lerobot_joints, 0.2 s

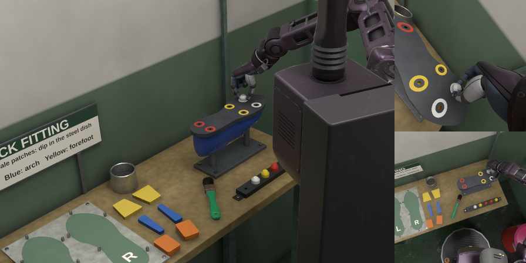R joints 106 30 -127 88 92 -27 21, 585 -68 161, 0 -1 -100, 78 63 0, 8, tips 12 25 104, 14 55 105, 6 37 54, -8 34 49, -18 33 44. Torso joints 703. Base. Camera -838 569 959, 82 -28 -50, -35 -93 -5
{"j1.pos": 105.7, "j2.pos": 30.1, "j3.pos": -127.0, "j4.pos": 88.1, "j5.pos": 91.7, "j6.pos": -26.8, "j7.pos": 21.2, "grip.pos": 10, "thumb_x.pos": 12.5, "thumb_y.pos": 25.0, "thumb_z.pos": 103.9, "index_x.pos": 13.5, "index_y.pos": 54.7, "index_z.pos": 105.0, "middle_x.pos": 5.8, "middle_y.pos": 36.9, "middle_z.pos": 53.9, "ring_x.pos": -8.0, "ring_y.pos": 33.5, "ring_z.pos": 48.5, "little_x.pos": -17.9, "little_y.pos": 33.5, "little_z.pos": 43.8, "t1.pos": 703.1, "forward.pos": 0.0, "left.pos": 0.0, "turn_left.pos": 0.0}

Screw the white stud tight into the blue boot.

{"j1.pos": 104.8, "j2.pos": 29.6, "j3.pos": -123.5, "j4.pos": 93.5, "j5.pos": 66.4, "j6.pos": -39.3, "j7.pos": 61.3, "grip.pos": 0, "thumb_x.pos": 13.8, "thumb_y.pos": 35.2, "thumb_z.pos": 101.1, "index_x.pos": 15.0, "index_y.pos": 43.5, "index_z.pos": 101.9, "middle_x.pos": 5.8, "middle_y.pos": 37.4, "middle_z.pos": 53.2, "ring_x.pos": -8.0, "ring_y.pos": 34.0, "ring_z.pos": 47.9, "little_x.pos": -17.8, "little_y.pos": 34.6, "little_z.pos": 43.5, "t1.pos": 700.9, "forward.pos": 0.0, "left.pos": -0.1, "turn_left.pos": 0.0}
